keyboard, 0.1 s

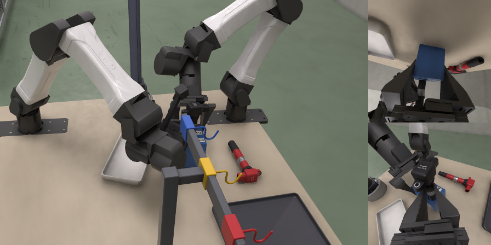R 59 559 749, 57 44 69, 80 -7 -60, 21. L 62 639 817, 8 72 -69, 99 0 12, 60. Camera 685, 4 59 80, 100 -7 0

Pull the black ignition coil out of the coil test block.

R> d2 f1 s3 i1 x10 L> d1 s2 i1 x11
